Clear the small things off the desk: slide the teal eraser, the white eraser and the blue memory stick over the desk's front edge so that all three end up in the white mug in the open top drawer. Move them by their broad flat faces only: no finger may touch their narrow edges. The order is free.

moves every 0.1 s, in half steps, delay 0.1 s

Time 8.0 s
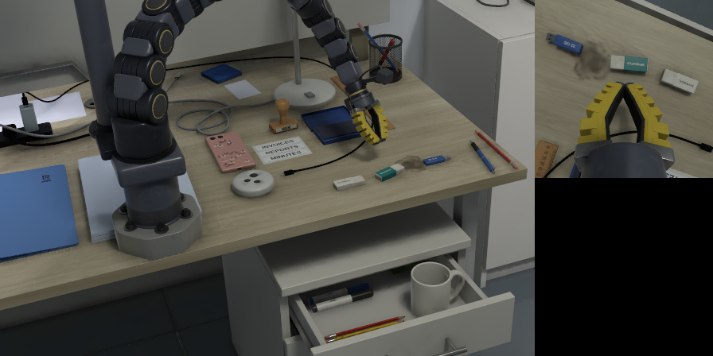C531 R541709633532581451416500445000e501629642

R523516466500502500500
R529522458
R528526461500502500500
R520530473
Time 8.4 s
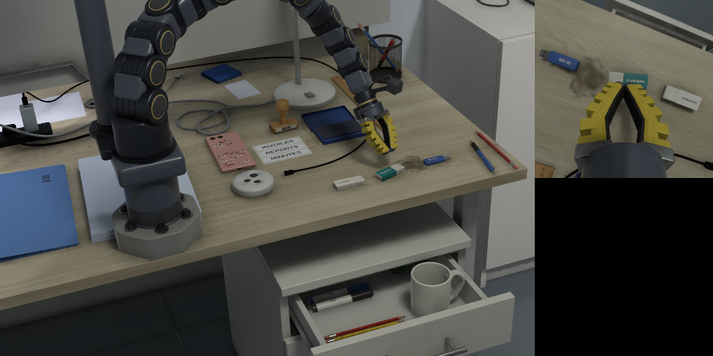C531 R546714625531581451416500446000e505633637

R511532485
R502526493
R500520498
R500512500
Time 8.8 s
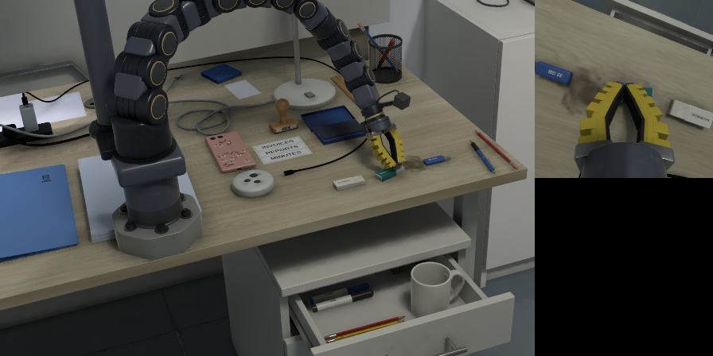C531 R547719623531581451416500446000e507638637

hold
hold
R501504494503492503500
R501506485508484506500
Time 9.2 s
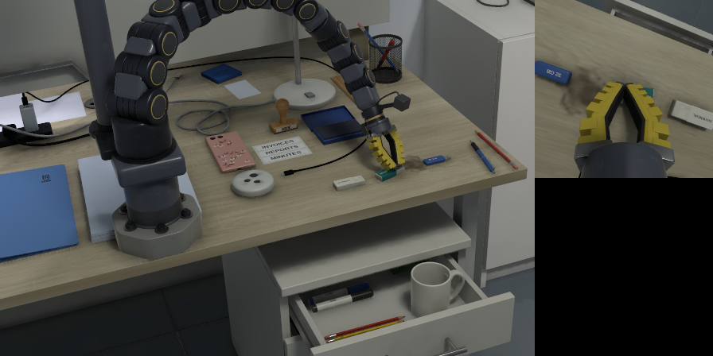C531 R548719623532582453418500443000e507637637

R501506477510476508500
R500506473513470509500
R501506471513468511500
R501506471512466514500
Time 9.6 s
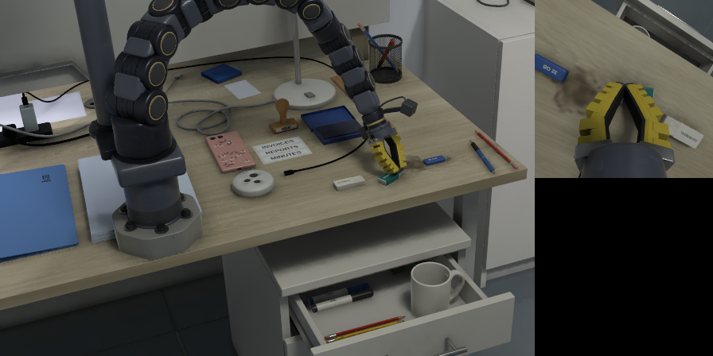C531 R548719618535588466430500429000e510633624

R501506471509466512500e522484437
R499506471507464511500
R500506467504464509500
R499506469504464507500
